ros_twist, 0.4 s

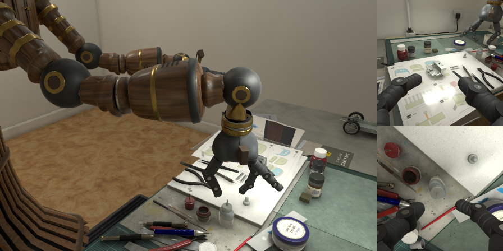R 632 -500 824, 0 4 -100, 100 0 0, 38, tips 0 -29 145, 23 101 131, 0 27 146, -23 101 130. L 703 -69 900, 31 -93 -18, -95 -32 0, 45, tips 0 32 145, 23 -102 129, 0 -31 147, -23 -102 129. Camera 431 -1039 1239, 17 89 -42, 98 -19 2

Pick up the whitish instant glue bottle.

right_twist: {linear: {x: 0.003, y: -0.002, z: -0.004}, angular: {x: 0.00, y: 0.00, z: 0.00}}
right_gripper: {position: 0.038}
right_thumb: {thumb_x: 0.000, thumb_y: 0.000, thumb_z: 0.000}
right_index: {index_x: 0.000, index_y: 0.000, index_z: 0.000}
right_middle: {middle_x: 0.000, middle_y: 0.000, middle_z: 0.000}
right_ring: {ring_x: 0.000, ring_y: 0.000, ring_z: 0.000}
left_twist: {linear: {x: 0.003, y: -0.002, z: -0.006}, angular: {x: 0.00, y: 0.00, z: 0.00}}
left_gripper: {position: 0.045}
left_thumb: {thumb_x: 0.000, thumb_y: 0.000, thumb_z: 0.000}
left_index: {index_x: 0.000, index_y: 0.000, index_z: 0.000}
left_middle: {middle_x: 0.000, middle_y: 0.000, middle_z: 0.000}
left_ring: {ring_x: 0.000, ring_y: 0.000, ring_z: 0.000}
